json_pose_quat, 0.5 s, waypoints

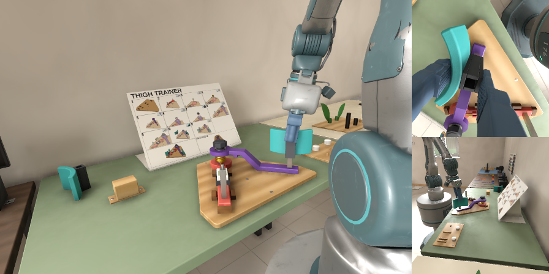R 381 -114 126, 8 11 -99, -81 59 0, 41. Base. Camera -110 261 321, 93 -24 -29, -27 -96 -7
{"arm": {"position": [0.381, -0.114, 0.126], "rotation": [0.060, -0.450, 0.890, 0.033], "gripper": 0.041}, "base": [0.000, 0.000, 0.000]}

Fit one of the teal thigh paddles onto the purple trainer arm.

{"arm": {"position": [0.381, -0.115, 0.092], "rotation": [0.060, -0.450, 0.891, 0.031], "gripper": 0.032}}
